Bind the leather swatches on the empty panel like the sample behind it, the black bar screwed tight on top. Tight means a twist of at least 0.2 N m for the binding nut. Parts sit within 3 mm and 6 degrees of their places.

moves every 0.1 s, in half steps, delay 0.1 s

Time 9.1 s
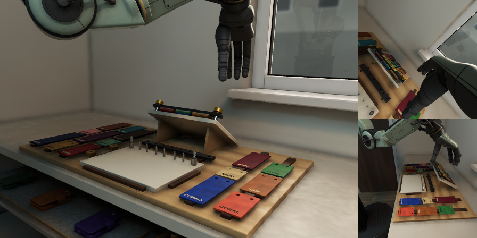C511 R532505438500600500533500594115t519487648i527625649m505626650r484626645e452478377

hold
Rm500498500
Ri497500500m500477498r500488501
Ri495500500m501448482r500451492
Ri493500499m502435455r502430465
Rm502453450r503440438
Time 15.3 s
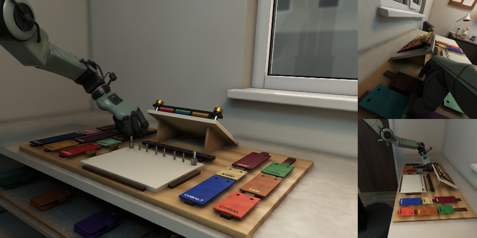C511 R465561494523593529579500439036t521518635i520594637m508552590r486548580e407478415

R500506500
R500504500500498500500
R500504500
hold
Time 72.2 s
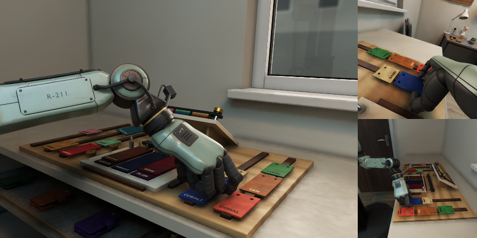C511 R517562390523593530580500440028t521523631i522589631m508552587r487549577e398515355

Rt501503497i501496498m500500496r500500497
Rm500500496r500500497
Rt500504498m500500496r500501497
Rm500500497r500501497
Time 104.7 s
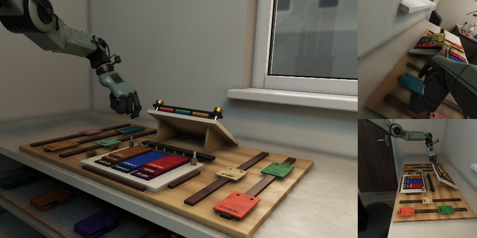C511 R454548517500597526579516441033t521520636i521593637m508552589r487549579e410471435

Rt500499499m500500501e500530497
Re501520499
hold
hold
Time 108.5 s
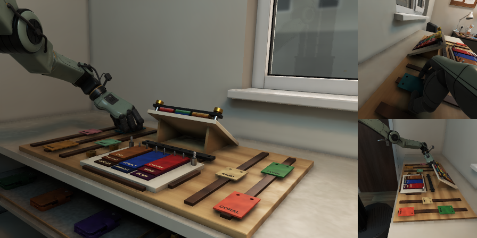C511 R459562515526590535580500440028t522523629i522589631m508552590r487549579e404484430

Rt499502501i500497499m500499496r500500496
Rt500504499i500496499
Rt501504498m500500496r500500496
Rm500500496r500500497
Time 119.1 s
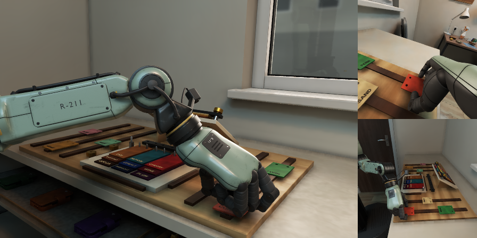C511 R528562375522593530580500440029t522523631i522589630m508552586r487549576e405519355

Rm500500496r500500497
Rm500500496r500500497
Ri500496499m500500496r500501497
hold
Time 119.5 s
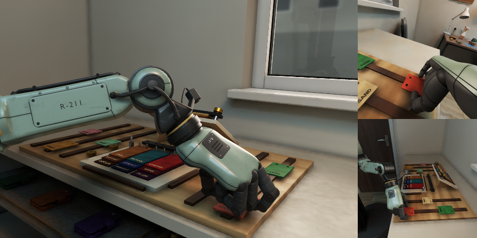C511 R528562375522593530580500440029t522523630i522589631m508553581r487549572e405519355

R499492501m500501497r500501498
R499484501
R499472501r499501498
R496462504
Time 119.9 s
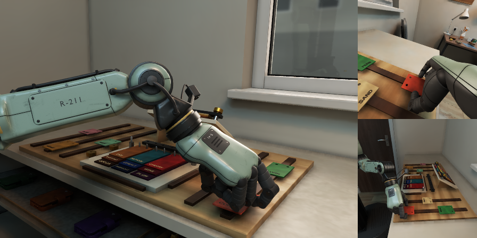C511 R528559375522593530580500440029t522523630i522589631m508554578r487550570e405519355

R486456522
R473458543
R460474563
R452492578
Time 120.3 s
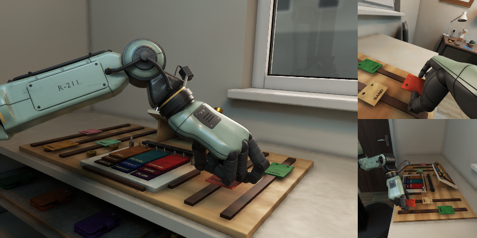C511 R524550381522593530580500440029t522523630i522589631m508554578r486551569e404519356

R450500584
R447500584
R447500584
R448500583
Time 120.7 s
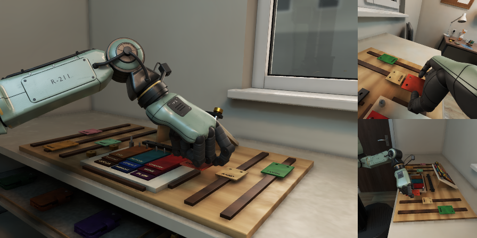C511 R512550400523593529579500439029t522523630i522589631m508554578r486551569e400519357

R454500577
R458502569
R464502559
R470502546
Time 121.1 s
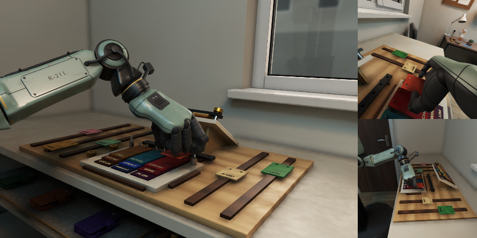C511 R502550416523593529580500439029t522523630i522589631m508554578r486551569e400519359

R479502532
R486502522
R492502515
R496502507
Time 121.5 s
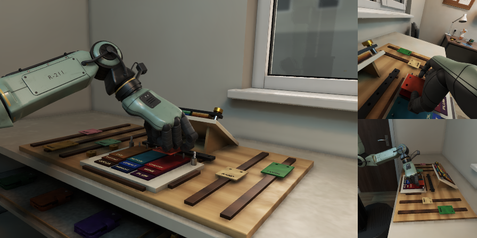C511 R498551423522593529580500440029t522523630i522589631m508554578r486551569e400519360

hold
hold
hold
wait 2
R499508501
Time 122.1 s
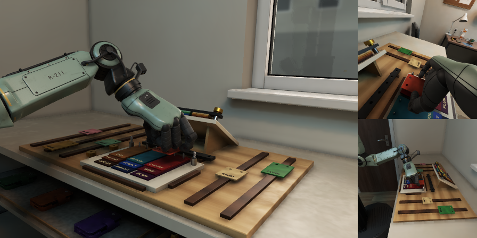C511 R498551423522593530580500440029t522523630i522589631m508554578r486551569e400519361

R499516501499502499500
R499518501
R500512500
R500512500
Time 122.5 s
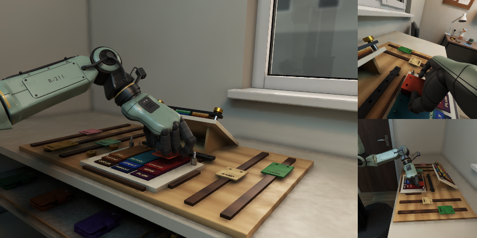C511 R498554423523593529579499439029t522523630i522589631m508554578r486551569e400519361

R500514500
R500514500
R500512500
R500508500
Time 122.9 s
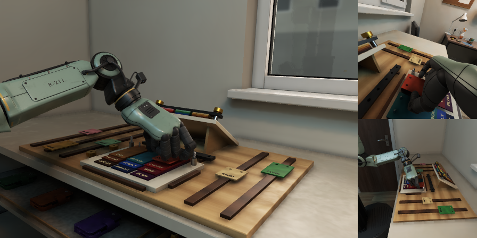C511 R498557423523593529579499439029t522523630i522589631m508554578r486551569e400519360

hold
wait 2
R500496500t500502499i500498499
R500494500t500500501i500499500
Rt500499501i500501501
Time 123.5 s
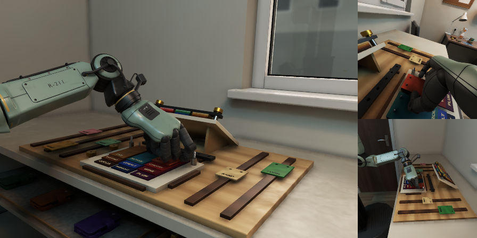C511 R498557423523593529579499439029t522523630i522589631m508554578r486551569e400519360

R500498500t499499502i500501502
Rt499498502i499502503m500500501r500500501
Rm500499506r500498505
Ri499501501m500499508r500499506
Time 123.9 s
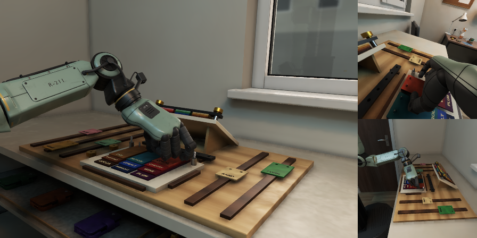C511 R498557423523593529579499439031t521522632i522591633m508554578r486551569e400519360

R500502500m500499508r501499507
Ri500501500m500500506r501499506e497488497
Rt500499500e496478496
R499498499m500500502e496476496
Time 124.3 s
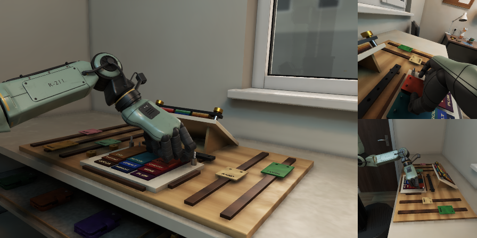C511 R498557423523593529579499439032t521521633i521592634m508552587r487549577e400518360

Rm500500501r500500501e497486497
Rm500500501
hold
hold
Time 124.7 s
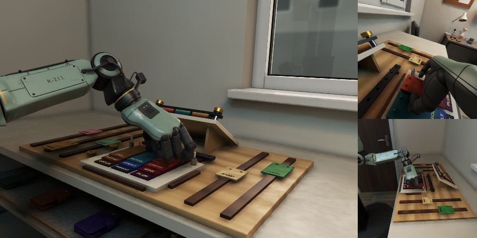C511 R498557423523593529579499439033t521520633i521592634m508552589r487548579e399515360

hold
R499488501t499499503i499502503
R496476502
R482470508t500499502
R464470516
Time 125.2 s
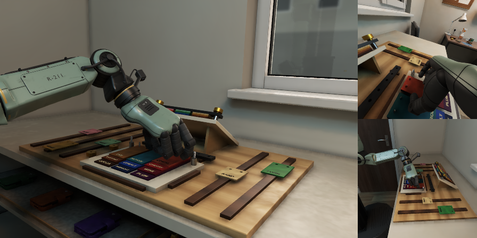C511 R497554423523593529579499439035t520519635i520594636m508552590r487548579e399515360

R442482526499500499500
R424494534
R412498539
R405500541501500501500
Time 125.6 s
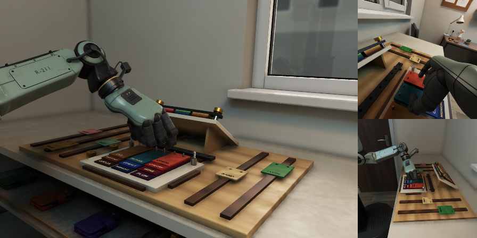C511 R485550429524593528579498439035t521519635i520594637m508552590r487548579e397515359

R403502543
R403500543
R402500544
R402502544
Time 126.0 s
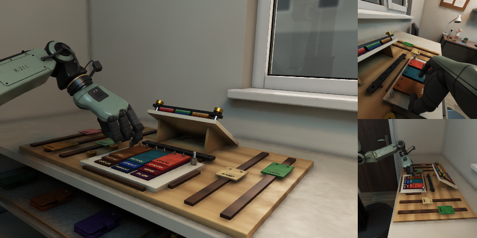C511 R464550438525593529579498439035t521519635i520594637m508552590r487548579e395515358

R402502544501498501500
R402500544
R402500544
R404500546
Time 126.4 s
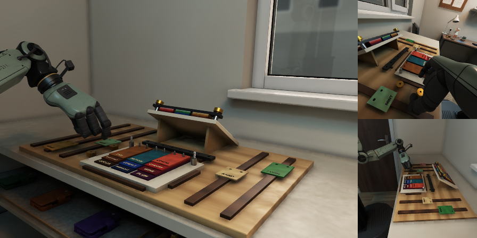C511 R442550447525592530579498439035t521519635i520594637m508552590r487548579e394515362

R410502541
R420504536
R435514531500498503500
R453524523
